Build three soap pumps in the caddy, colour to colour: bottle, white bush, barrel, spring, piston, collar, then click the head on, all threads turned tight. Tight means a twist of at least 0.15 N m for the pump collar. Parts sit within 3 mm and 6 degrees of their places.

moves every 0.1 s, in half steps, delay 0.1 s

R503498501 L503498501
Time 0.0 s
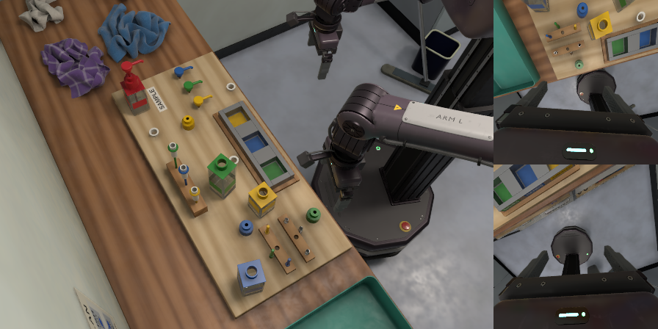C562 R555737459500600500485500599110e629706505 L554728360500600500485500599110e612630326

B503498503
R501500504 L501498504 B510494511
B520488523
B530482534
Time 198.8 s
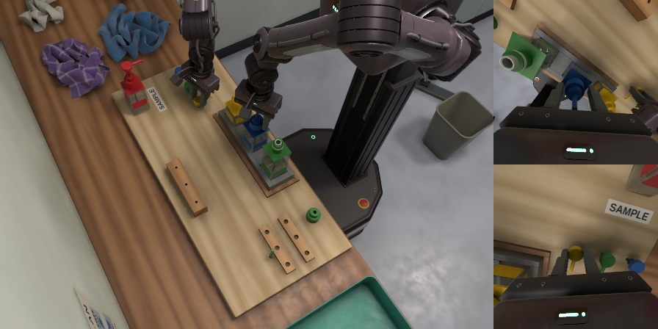C562 R471779454490599495425496566028e478669520 L513753418499600500410499544047e552628383

R504478499 L504500499500394500500
R504476499 L504498499500390500500
R506468498 L502498499501390502500
R510462497 L502500499501390502500
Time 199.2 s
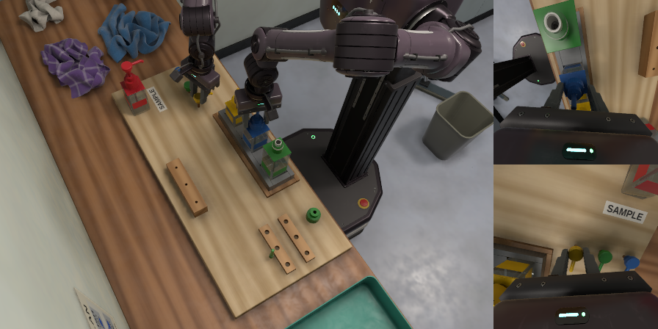C562 R472773454490599495425496566028e478666522 L513753418499600500410499457047e551635374

R513458496 L504500499503390501500e499530475
R517454495501498497500 L504498501502390499500
R522450491 L504498501500390500500
R527448487501500497500e501474489 L502500499500390500500
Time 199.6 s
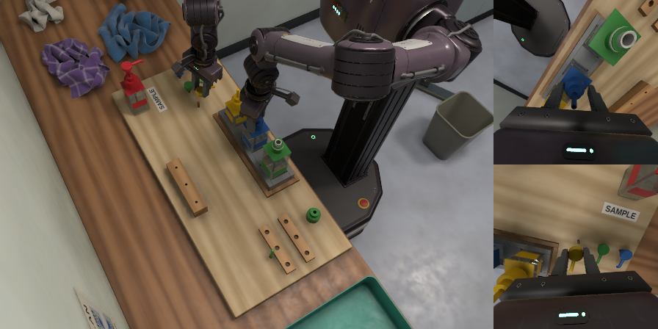C562 R474765453491599495424497565028e479663523 L513753418500600500462500408047e551640370

R527448487501500497500 L502500499501388502500
R529446487501500497500 L502500499501390502500e499530484
R529446487503500497500 L504500499500390500500
R529444487 L502496499500398500500
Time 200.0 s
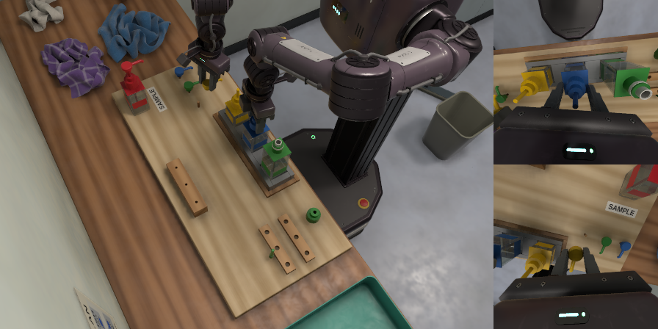C562 R480753450493600495424497565028e479658522 L513753418499600500543500410047e551647366

R529446487501500497500e504466486 L503484501500436500500e504504492
R527448487501500497500e509454482 L504466501
R528448489e511450482 L504440499
R530448488501498497500e515448481 L504420499500500500475
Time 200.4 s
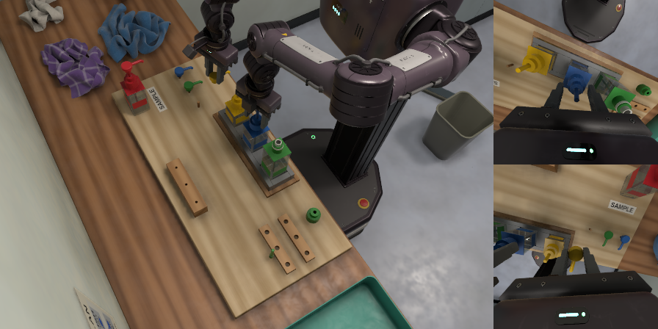C562 R485742448494600497424498565028e481650519 L513748418500600499574500433047e552648364

R537454484503498497500e511458476 L503416497501498502500
R546462479503500495500e507474470 L505426488500494500500
R551484476503500495500 L506446471502488499500e535460491
R551506476503500495500 L508466453502482499500e541466483
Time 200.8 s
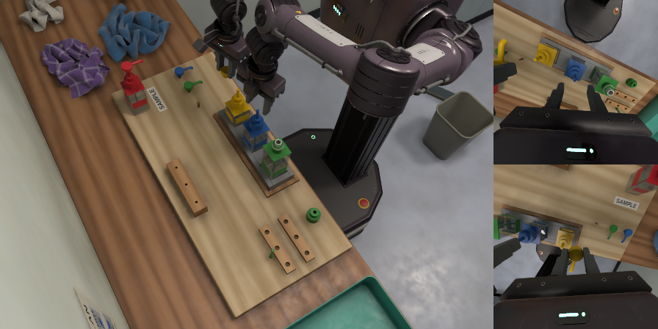C562 R494732444497600498424499565028e483641515 L513731416499600500577500436037e558639363

R541524479 L510492440500476500500e538490473
R527532485501498497500 L511514434500470500500
R513526494 L512530425500466500500
R506516500 L514538418500464500500
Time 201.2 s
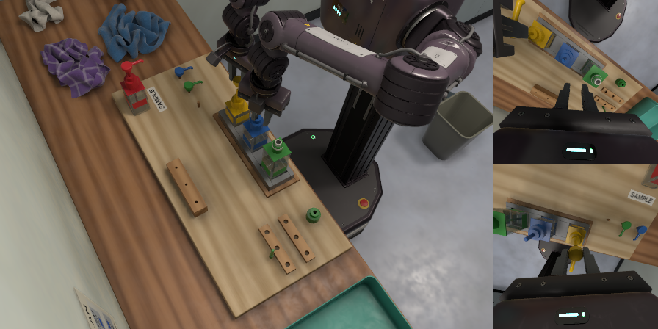C562 R501738440499600500423500564028e482642507 L515731403499600500588501452022e566636357

L515540415500462500500
L515542415499462498500
L513542416500462500500e531526471
L511540415498464501500e533532471
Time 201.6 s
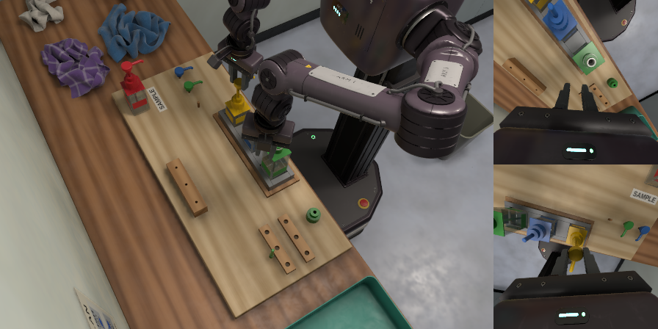C562 R502739440499600500423500564028e482643506 L518741384500600500598500479022e575643347

L511540415498464501500
L513542416500462500500
L513540416500462500500
L513540416500462500500
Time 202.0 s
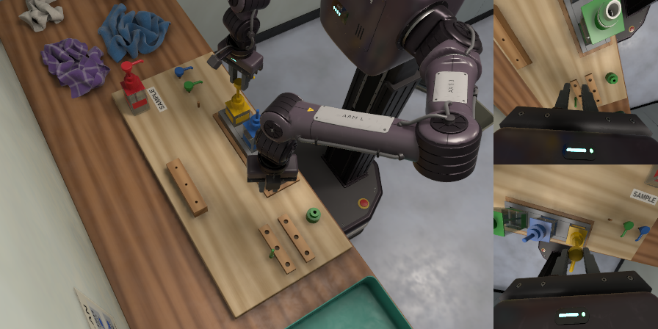C562 R502739440499600500423500564028e482643506 L520750365500600500600500508022e583650341

L513540416498462501500
R501500502 L511538417498464501500
L511536423500466500500e508522493
L510534432500468500500e503522495
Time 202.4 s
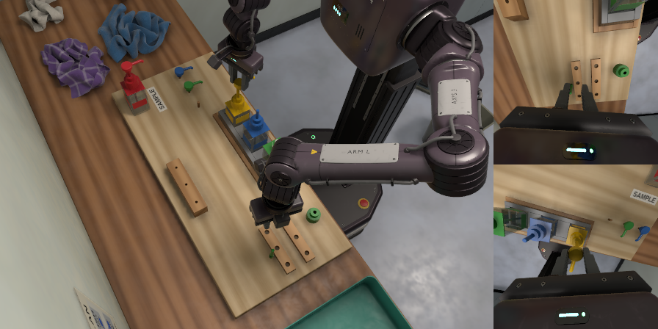C562 R502739440499600500423500564028e482643506 L522759346500600500594500535022e589657338

L508532451498476501500e499524496
L506528471498486501500
L502518487
L501510496500498500500
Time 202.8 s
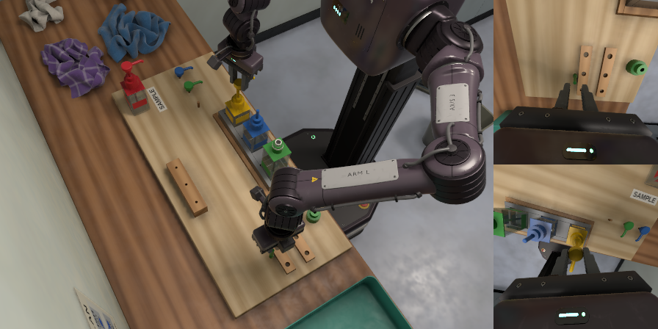C562 R502739440499600500423500564028e482643506 L524766336500600500587500550022e590661337

hold
hold
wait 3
R501498504 L499498504
L500498506
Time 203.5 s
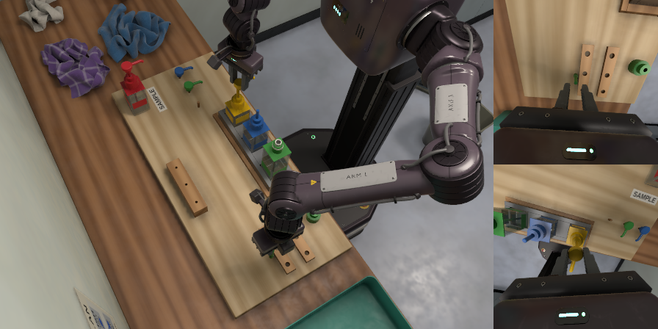C562 R502739440499600500423500564028e482643506 L524767336500600500587500550022e589662337

R499500504
hold
hold
hold
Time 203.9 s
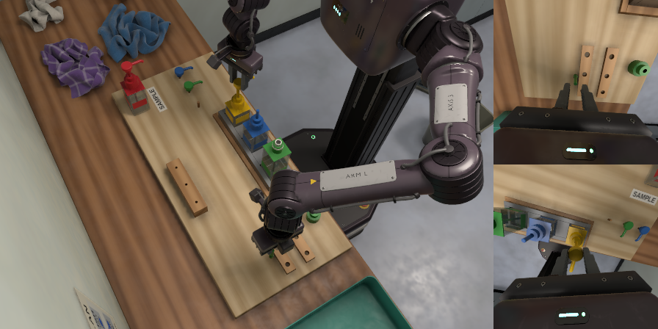C562 R501740440499600500423500564028e482643506 L523767336500600500587500550022e589662337

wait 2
R501502504500498500500 L501504502498498501500
R499504504500496500500 L501510502
R499508504 L501518504
R501512504 L501522504
R501512502 L501524502
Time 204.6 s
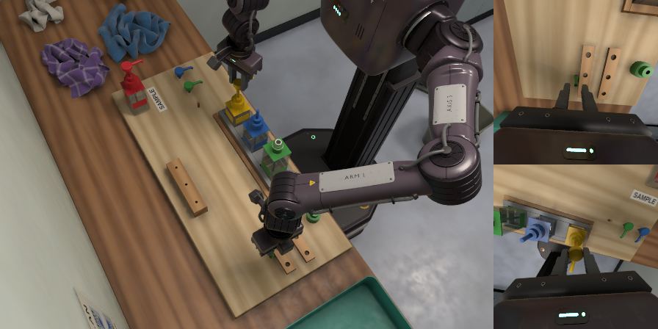C562 R501741440500600500422500563028e481644506 L523769336500600500586500551022e589663337

R501510502 L501522502
R501512504 L503518503
R503516503 L501510502
R501520504 L501504502
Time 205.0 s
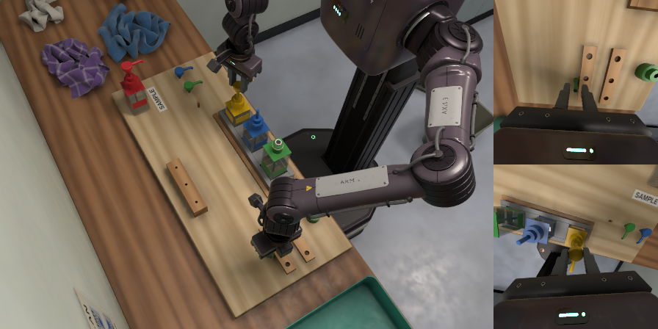C562 R501743440499600500422500563028e481645506 L523775336500600500586500551022e587666337

R501522504
R502528506
R502528506
R500528506
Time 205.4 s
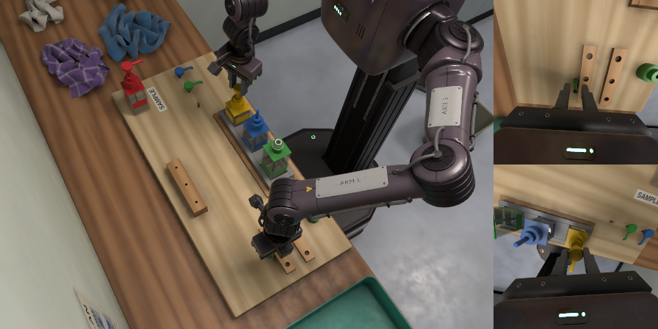C562 R501745440499600500422499563028e480647504 L524775336500600500586500551022e587666337

R500526508501500497500
R500512508504500492500
R500500508505500490500
R502498508504500492500
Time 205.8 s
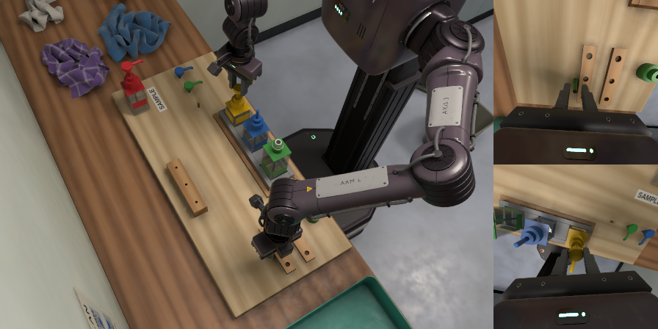C562 R501745440500600500422500563028e480647505 L524776336500600500586500551022e586666337

hold
hold
hold
hold
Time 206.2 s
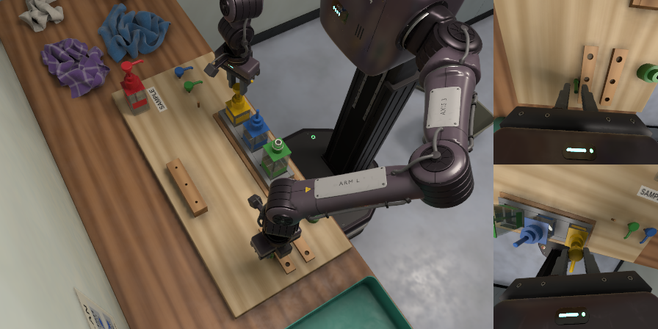C562 R501745440504600502422502563028e480647505 L523775336500600500586500551022e587666337

hold
L499500503
L501500502
hold
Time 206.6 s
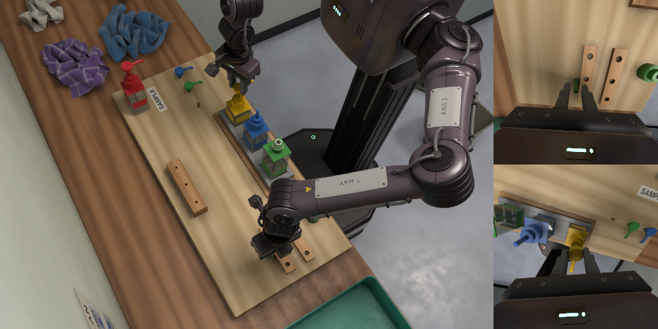C562 R501745440504600502422502563028e480647505 L523775336500600500586500551022e587666337

hold
hold
hold
R501500502500500500512 L501498502500500500478
hold
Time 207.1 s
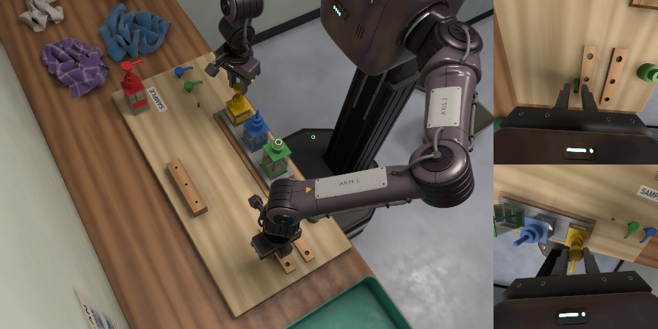C562 R501745440504600502422502563028e480647505 L523776336500600500586500551022e587666337

hold
hold
hold
hold
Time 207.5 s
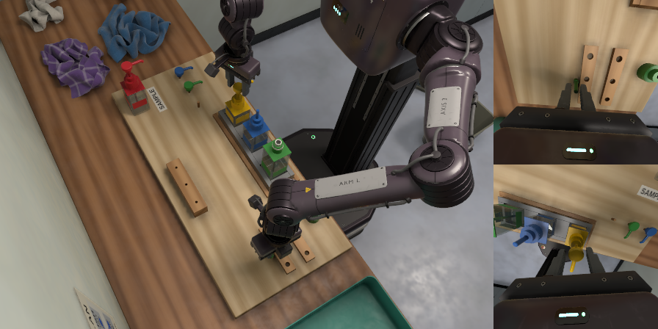C562 R501745440504600502422502563040e480647505 L523776336500600500586500551007e587666337

hold
hold
R501492504 L501492504
R501478504e506484500 L501478504
R497460505500500500506 L502460506
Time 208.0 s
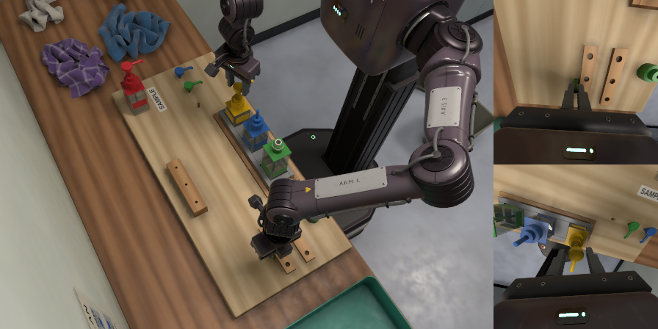C562 R501744440504600502422502563040e480647505 L523775336500600500586500551006e587666337

R493446511 L502444514
R484448522499500503500 L502436533
R468464533 L502432558e503470503
R459490542499500503500 L503430575e498464507
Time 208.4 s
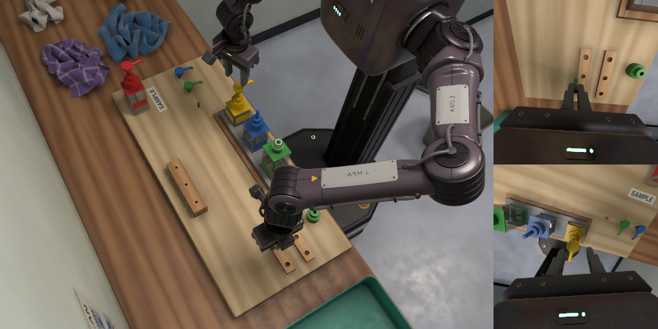C562 R499734442503600502422501563046e482642510 L523764339499600500586501551006e590662336

R452516549497502505500 L503428583
R447538552497502505500e500522546 L506426584
R440554557497502505500e499528551 L506426584
R435562560496502508500e502536554 L504426585e480454517
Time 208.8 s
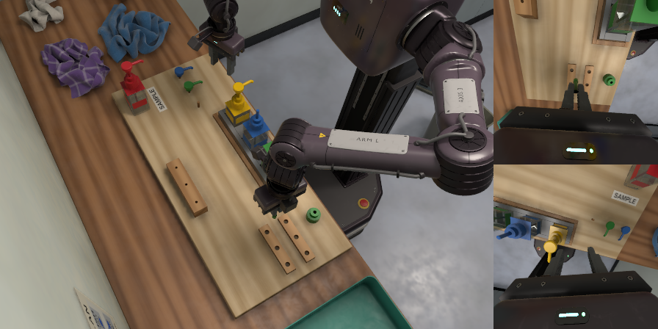C562 R489737452500600500423500563046e483644522 L524749356499600499586501551006e591654338

R436564562496500508500e505538555 L504426585e477438526
R434562565496502508500 L506426584e479432532
R434562565e508552552 L506428584e480430538
R436562562497502505500e510562551 L506436578e481444533
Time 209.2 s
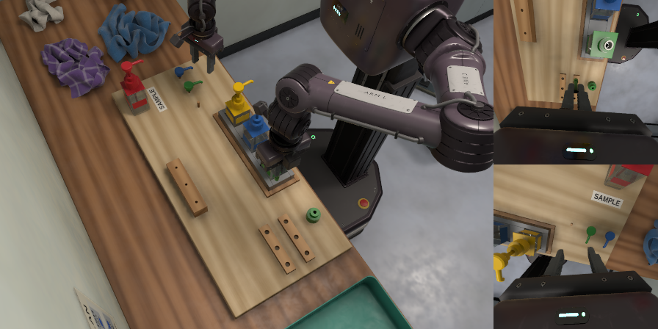C562 R474751465496600497423498564046e484652535 L525733374500600499586501551006e588642342

R437562560496502508500e514558546 L505452568e481462527
R443556553496502508500e514548538 L505478561e477466528
R455548544497500505500e510536524 L505504555e470478526
R469536529499500504500 L506522544e467496517
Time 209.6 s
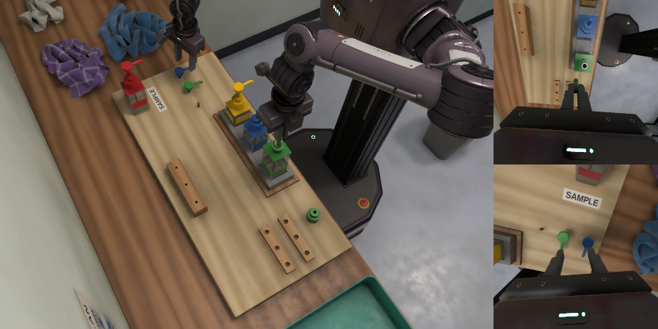C562 R459766480491599495424497565046e488666547 L525723392500600499586501551006e583630351

R485526513 L505530528
R495516504 L504528513
R500508500 L503518503
L504508499
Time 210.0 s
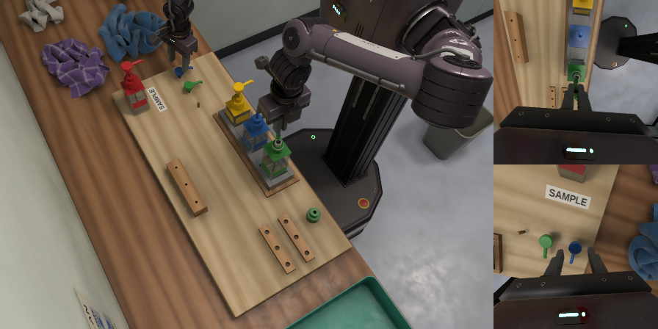C562 R455772483490599495424496565046e488668547 L526728397500600500586500551006e579631352

R504498499498500501500
hold
hold
R502498499
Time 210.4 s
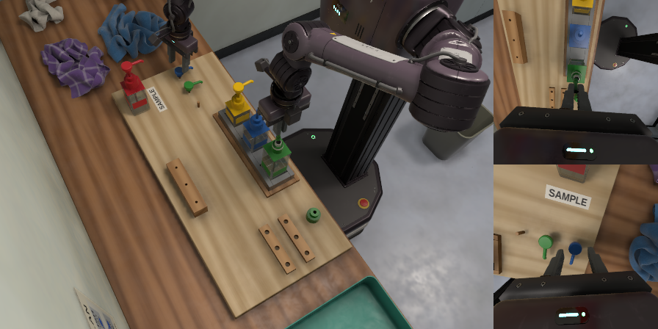C562 R455772483490599494424496565046e488668547 L526729397500600500586500551006e578632351

L502500499
hold
R503498497
hold
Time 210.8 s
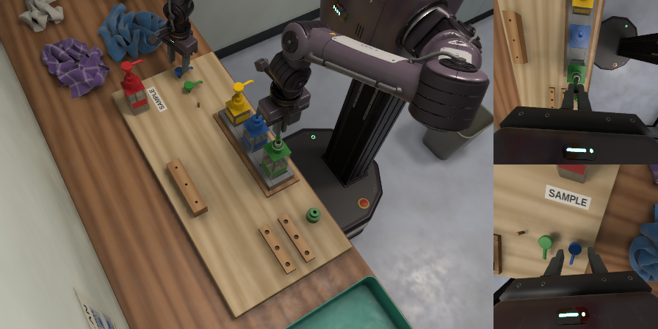C562 R455772483490599494424496565046e488668547 L526729397500600500586500551006e578632351

hold
R504496499
hold
hold
hold
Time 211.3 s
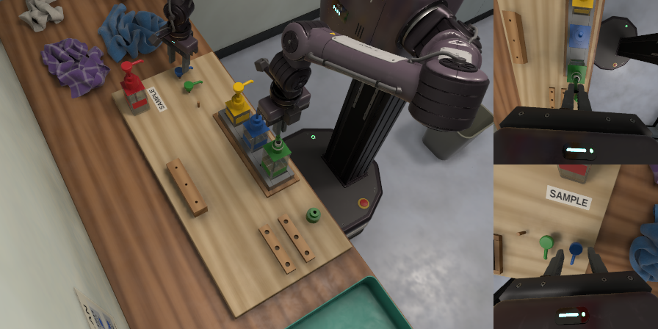C562 R455772482490599494424496565046e488668547 L526729397500600500586500551006e578632352

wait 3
L504498499
L506498498
hold
L505500496
hold
hold
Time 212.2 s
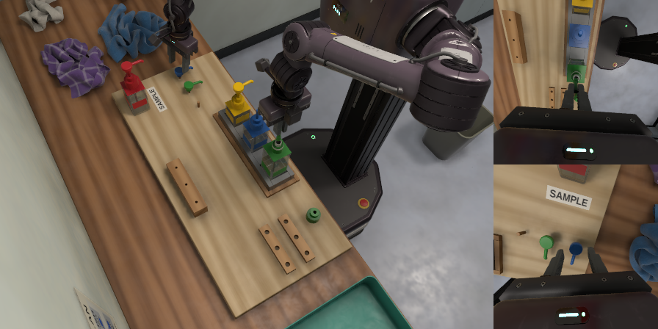C562 R455772482490599494424496565046e488668547 L526729397500600500586500551006e579632351

L503498501
hold
hold
hold
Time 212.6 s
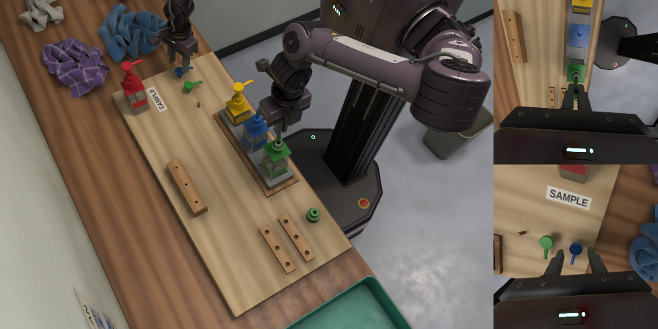C562 R455772482490599494424496565046e488668547 L526729397500600500586500551006e579632351

R503506501 L504504501500502500500
R501512502503498501500 L506508500
R500518500 L504512501
R502520499 L503514501
R504520501 L502516499
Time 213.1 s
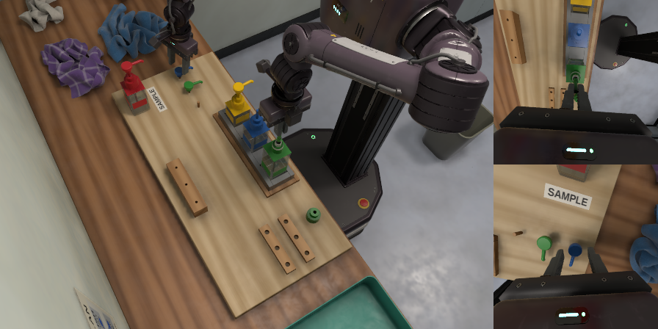C562 R455774483490599495424495565046e487669546 L527731397500600500587500550006e578633351

R502516499 L504516499
R502512499 L504518499
R502508499 L504522501
L504522501
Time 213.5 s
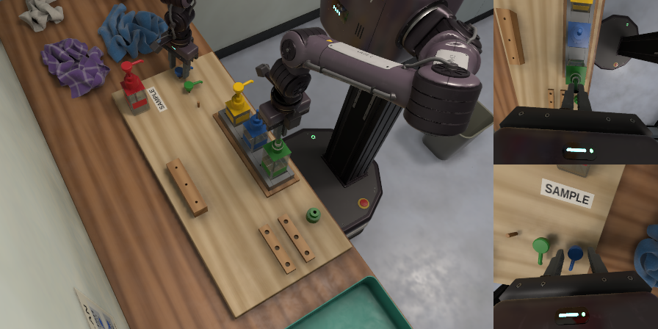C562 R455779483490599495424495565046e487670544 L526734397500600500587500550006e577635351

L504518499
L504512499
hold
L504506499
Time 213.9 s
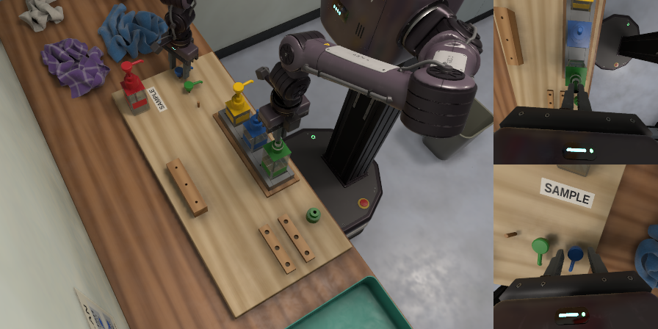C562 R455779483490599495424495565046e487670544 L526736397500600499587500550006e575636351

L504502499
L504500501
hold
hold
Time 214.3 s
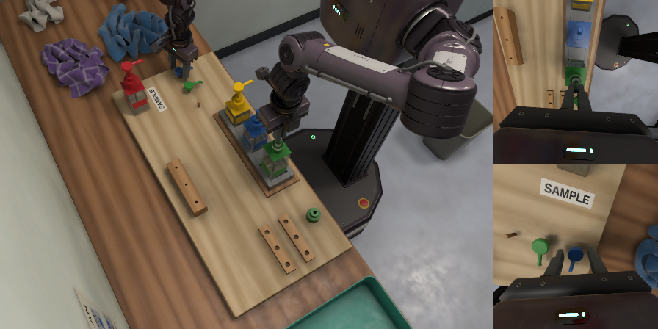C562 R455779483490599495424495565046e487670544 L526736397500600500587500550006e576636351

hold
hold
R504498499500500500472 L504500499500500500511
hold
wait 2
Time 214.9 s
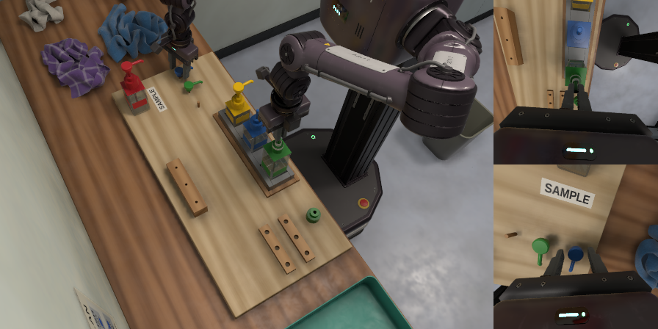C562 R455779483490599495424496565046e487670544 L527736397500600500587500550006e576636351

L502500499
L502500499
hold
hold
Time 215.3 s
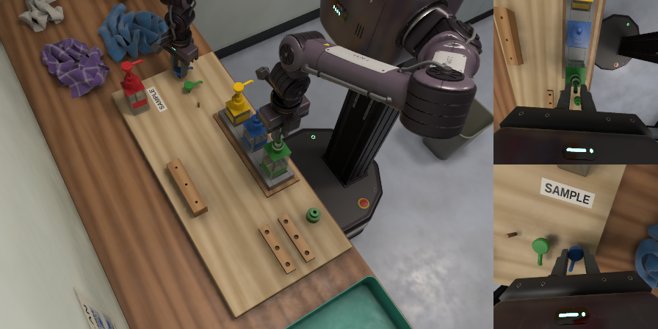C562 R455779483490599495424496565028e487670544 L527737397500600500587500550017e576636351

R502496499 L504496499
R502484499 L504484499e507488502
R502468499 L502468499501500502535e514482504
R505450496 L505452496e522478504
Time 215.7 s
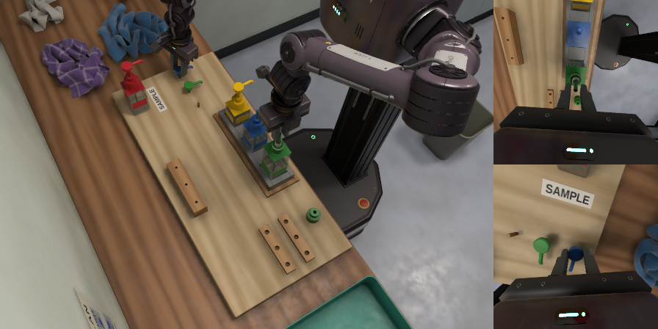C562 R455777483490599495424496564028e487670545 L526734397500600500587500550017e576635351

R513438489 L512440490
R530440474 L522448476
R542448455501500497500 L533466464
R554448439 L537492457
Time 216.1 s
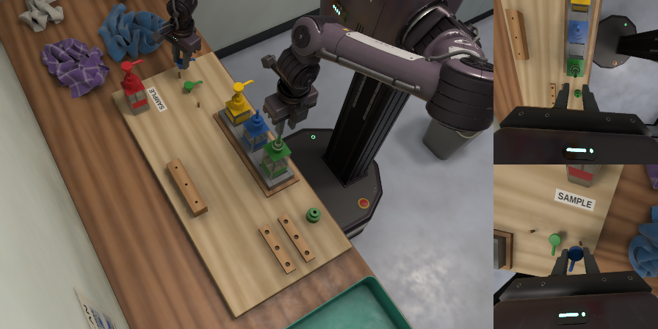C562 R459765479490599495424496565028e488667547 L529723394499600500587501550031e584630350

R564444430503500497500 L537518453
R568444428503500495500 L534548456
R568444428e475468434 L535572459e518534478
R566444431501500497500e480446424 L537586459e518540478
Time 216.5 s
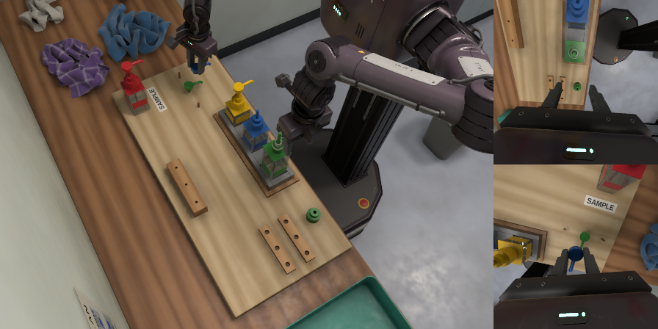C562 R474752461493600496424497565028e482661534 L538732383500600500587500550052e595637343

R566444431503500497500e488432416 L539590456500500500500e522560470
R568444430503500495500e494438416 L540592454e526576469
R568444428e503438417 L540592454e533584471
R568446428501500496500e508446418 L539590456e541590477
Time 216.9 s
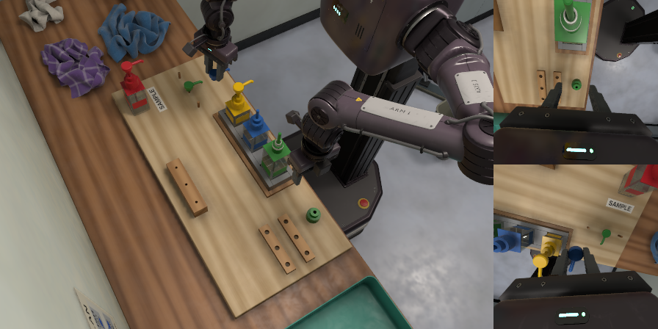C562 R487741448495600498424497565028e481650521 L545750374500600500587500550052e600647338

R568448430e511458417 L535586459e541582485
R568452430501500496500e522452416 L529570466e534560494
R566456431e527456418 L521552474e524544497
R558464438501500497500e523474428 L514534485e512528498
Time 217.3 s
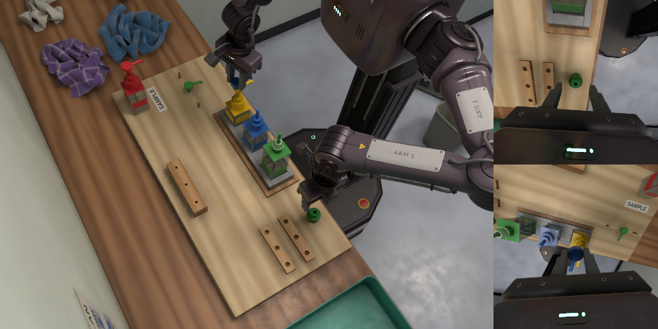C562 R501730432497600499424498565028e484638502 L552768365500600500587500550052e609664334

R549480451501500497500e518492438 L509520495
R538504461501500497500e510504446 L504508499
R532524469 L501502502
R521530481499500498500
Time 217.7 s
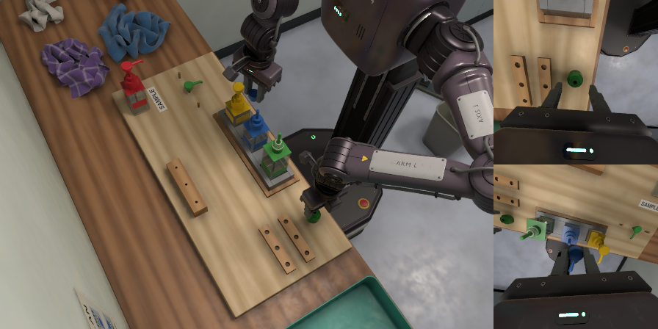C562 R511728420498600501424498565028e488635488 L553772363500600500587500550052e612668334

R510524491
R504516499
R501508504
hold
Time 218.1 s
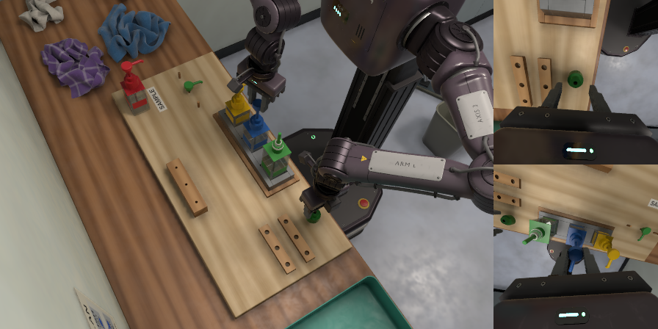C562 R513733418499600501424499565028e488638483 L553772363500600500587500550052e612668334

R501500504
hold
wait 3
R499498504 L499498504
R500498506 L498498507
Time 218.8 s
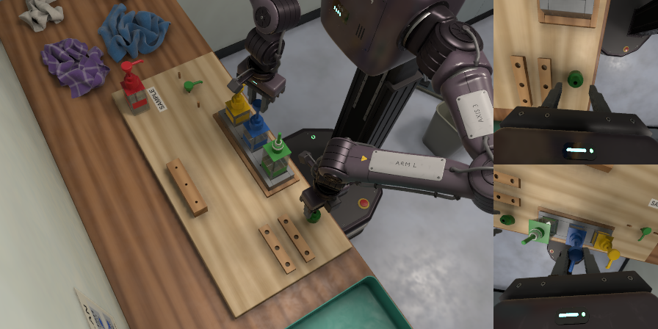C562 R513733418499600500424499565028e488638483 L553772363500600500587500550052e612668334

R500500506
hold
hold
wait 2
R501498504
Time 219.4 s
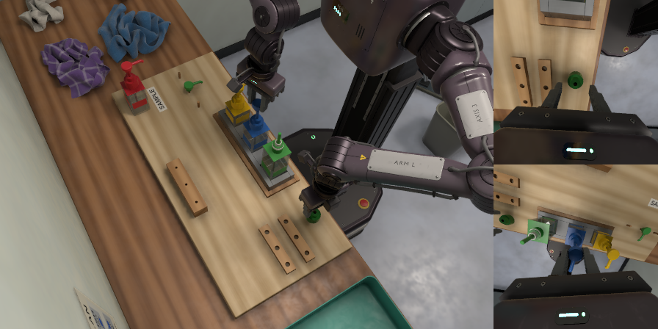C562 R513733419499600500424499565028e488638483 L553772364500600500587500550052e611668334

L501498502
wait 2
R503502503500498500500 L501504502499498498500
R504506505 L501512502
R502510506500498500500 L499518503
R501512504 L499522503
